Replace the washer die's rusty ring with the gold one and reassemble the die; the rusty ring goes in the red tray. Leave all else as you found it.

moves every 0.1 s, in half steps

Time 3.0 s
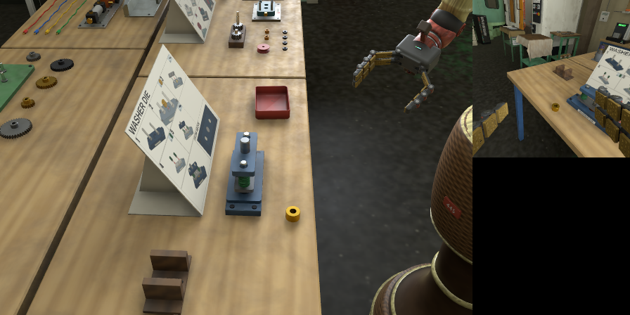C540 R582653486430536438430484570132e653531499

R502498499500500500460
R492498500502500499460
R473500499504500495460
R447502497507500490500
R421506499511502484460
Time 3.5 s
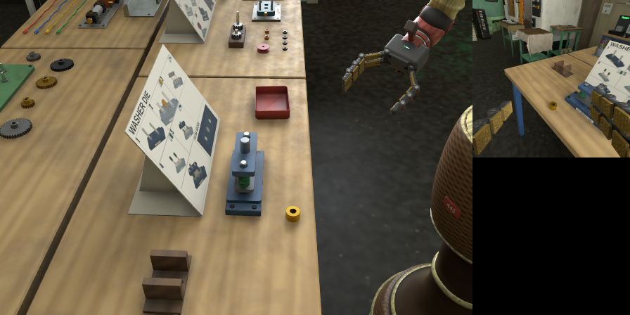C540 R573654486433542439429486569118e650530497

R407506499514502481460
R401506499514502479460
R398506500514502479461
R396506500516502480500
R396508500517502478500
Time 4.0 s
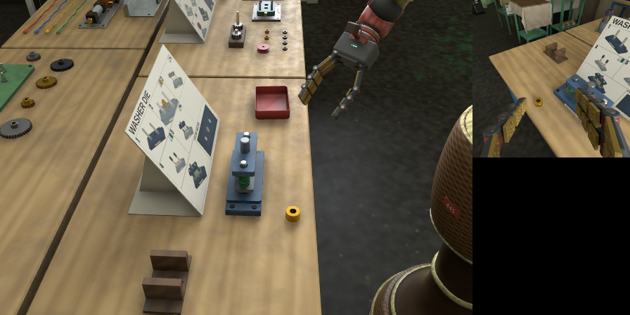C540 R545657486443562446427492568077e639529492

R396510500517504478500
R396512500517504478500
R397514498517502478500
R401518499516502480500
R406522501513502483500
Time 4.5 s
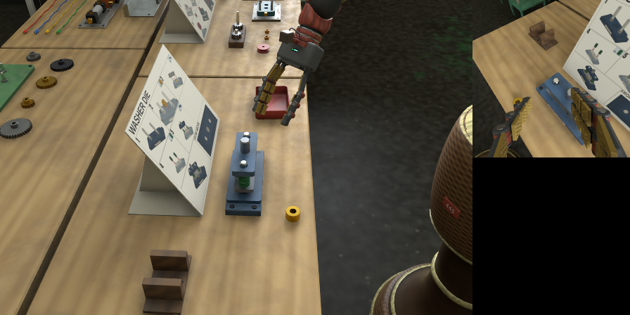C540 R517662486458579456427499568066e621533491

R425520500510502486500
R450516500508502492500
R475506501505502497500
R494498500
hold
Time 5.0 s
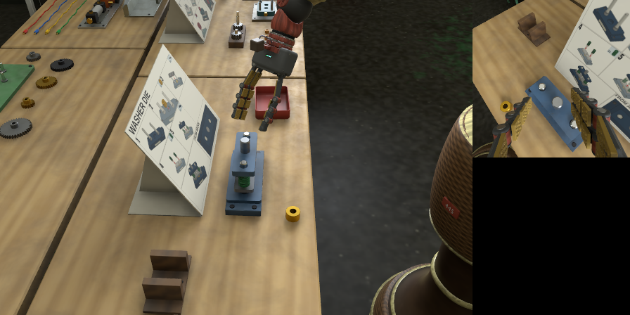C540 R507665486462584460428500569066e610539490

hold
hold
hold
hold
R505494497
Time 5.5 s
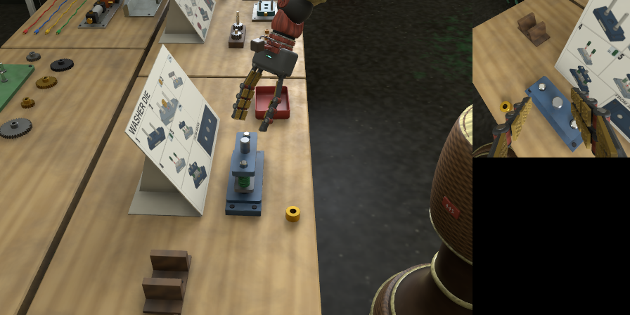C540 R507665486462584460428500569066e610539490

hold
hold
hold
R500498500501500498480
R492508500
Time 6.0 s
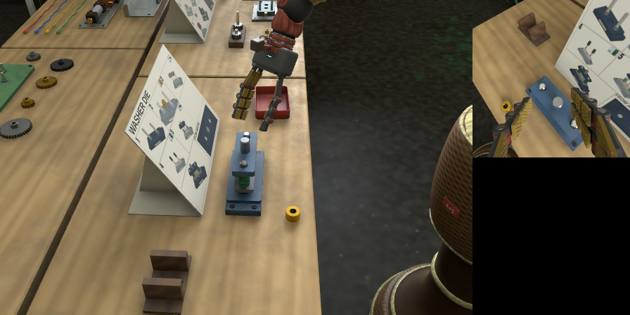C540 R507665486463584461428500569066e610539490

R484520500
R484534500
R485540500
R494546498
R498544499501500502468
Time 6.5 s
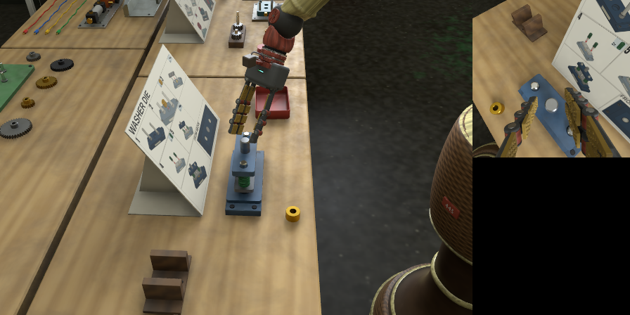C540 R503676486463584460428501569045e603545492

R502538499
R504530499
R504516499
R502504499500502500500
hold
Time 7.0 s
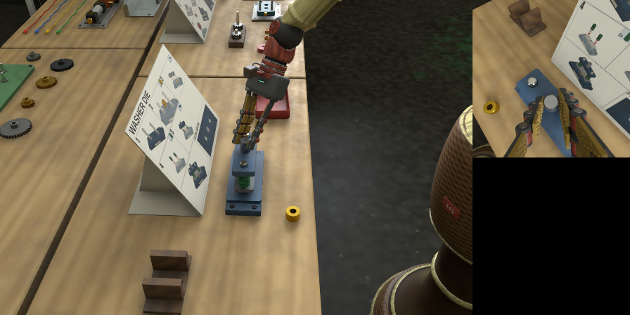C540 R503682486462584461428500569024e600549493

hold
R502482499
R502464499
R502446499
R502430499
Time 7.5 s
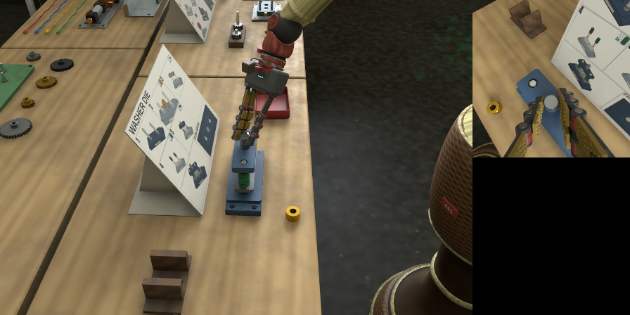C540 R503677486463585461428500569024e602546492

R501420496
R497410489
R483416470
R472430451
R460456426499498502500
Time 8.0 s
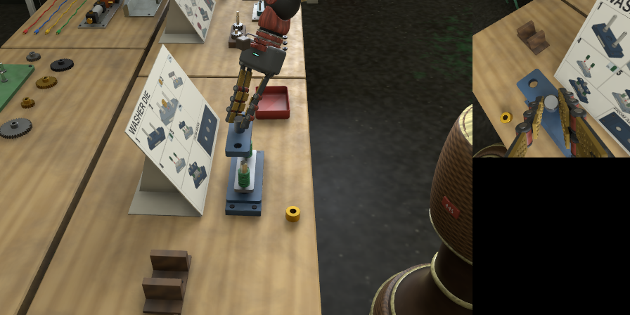C540 R498660478463584461428500569024e608539487

R452472414
R450490405
R448498404
R450502405
R452504405
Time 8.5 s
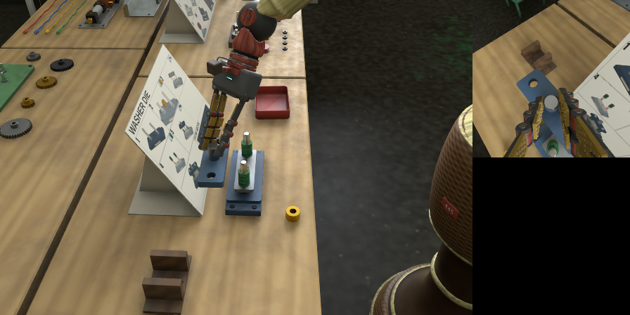C540 R483661453463585461427500569024e599544476

R452506405
R451510407
R455516417499500502500
R464524430
R479526457
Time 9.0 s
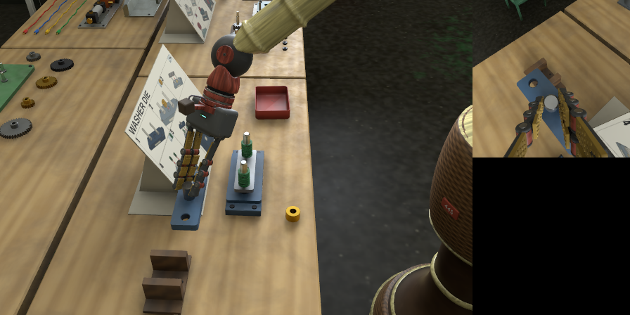C540 R471670431464585461427500568024e589555465

R492522483
R500506500
hold
hold
hold
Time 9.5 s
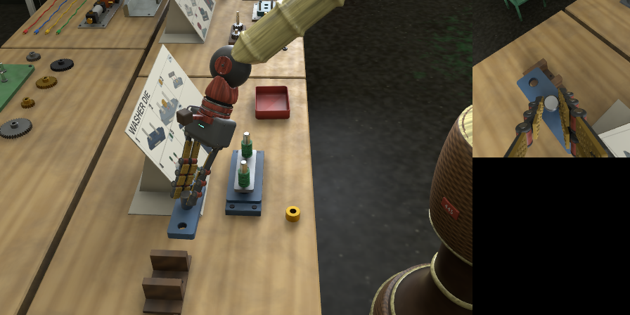C540 R470673430463584461427500569024e586557464

R494492484
R483492466
R469492439502498501500
R460494422502500501500
R459500418502500501500
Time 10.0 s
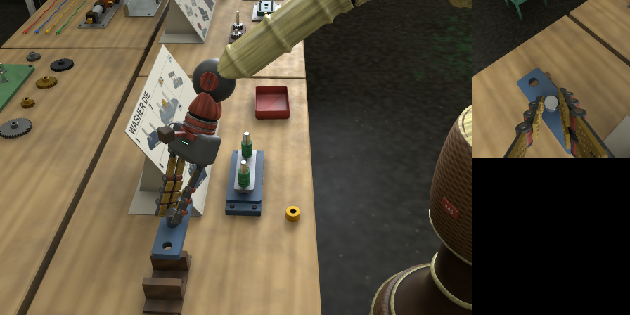C540 R462674416464586462427500568024e582564458

R466510430
R479526457499500502500
R491536479
R501546498
R503548505
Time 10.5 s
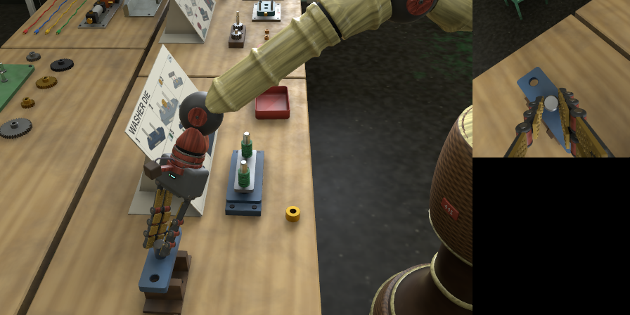C540 R457686406464586463427499568024e576576451

R505538505
R503526503500500500522
R501508502
hold
R505502504
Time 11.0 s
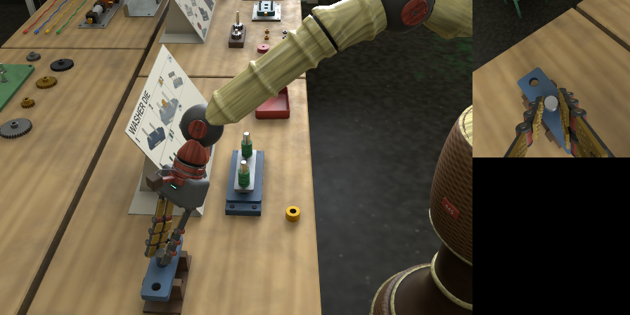C540 R457691406464586463427499568025e573580451

hold
hold
hold
hold
hold
hold
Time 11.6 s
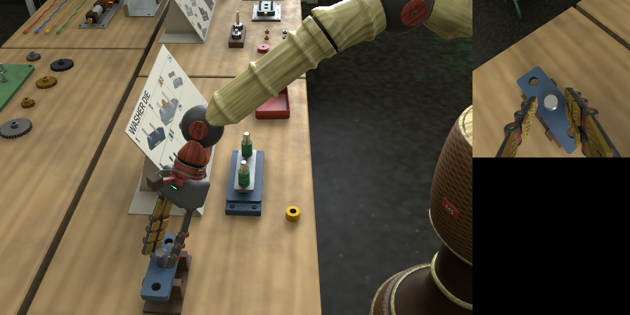C540 R457692407464586463427499568046e573581451

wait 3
R503496503
R503496505
hold
hold
R504496501
R504494501
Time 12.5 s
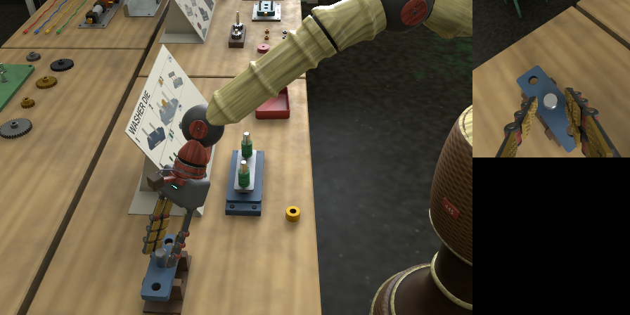C540 R458692407465586463427499568046e573580451

R503482503
R507468506500502500500
R516460523499504502500
R530460542499506502500
R544466564500508500500
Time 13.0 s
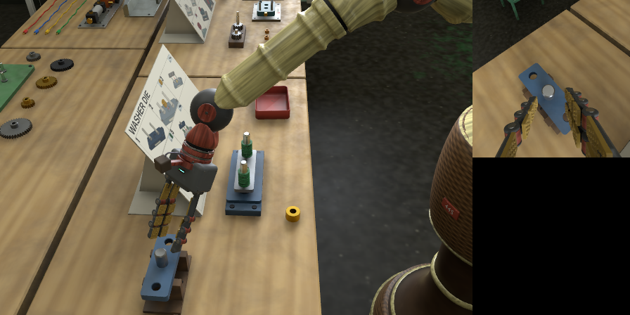C540 R462684413462585464429499571046e577572454

R553470577498510499500
R557480585498510499500
R557484585500510500500
R559488585500508500500
R560488583498508499500
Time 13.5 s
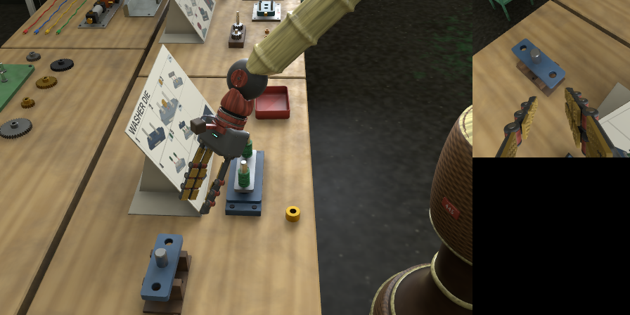C540 R477680435458584466436499577046e588557464

R559488585500508500500
R559488585501508498500
R560488583501508498500
R560490583500510500500
R560494583500510500500
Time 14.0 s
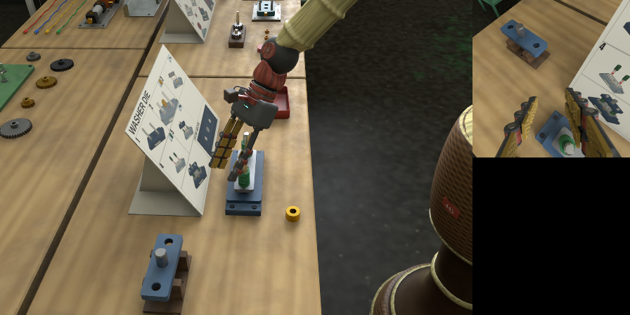C540 R493677458455584470443499582046e599547474

R556498582498510499500
R547508567498510499500
R535518552
R522526527502504499500
R510526509
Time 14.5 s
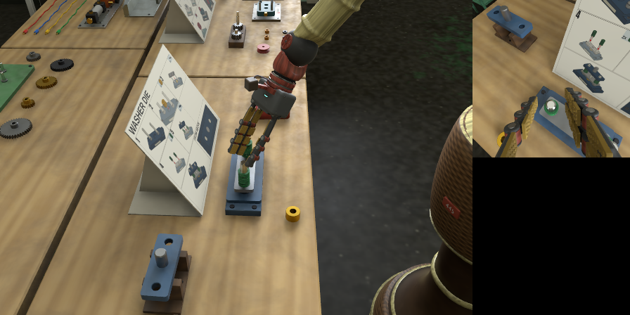C540 R502682472453584472448500586046e605546481

R504516499
hold
hold
hold
hold
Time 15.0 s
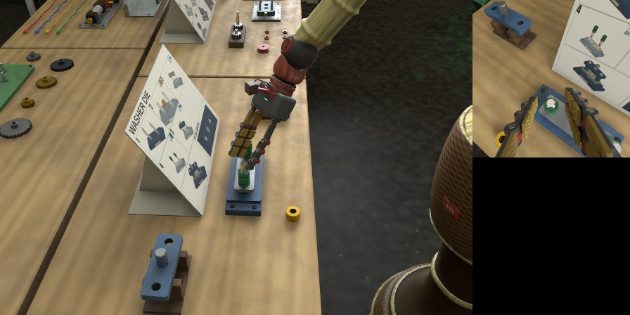C540 R502683472454584472448500586046e604547481

hold
hold
R501498496
hold
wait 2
R504510499
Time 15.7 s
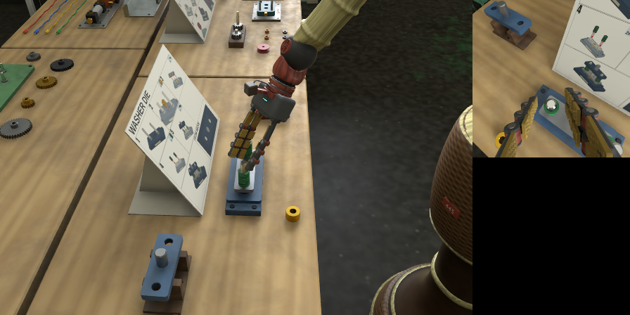C540 R502684472454584472448500586046e604547481

R504526499e477520502
R502542499e470530504
R502546499499502502472e470534504
R505544497
R502528499
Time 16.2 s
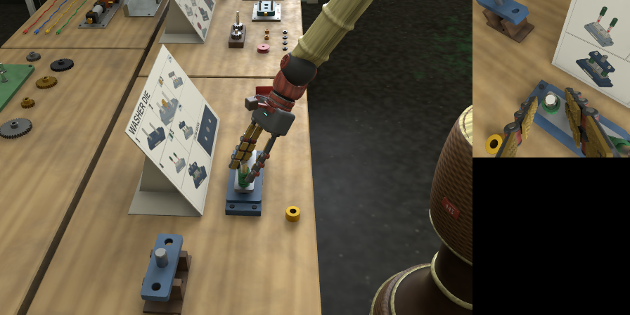C540 R502694471453584472449500586046e599553482

R504512499
R504502499
R502496499500500500500
hold
hold
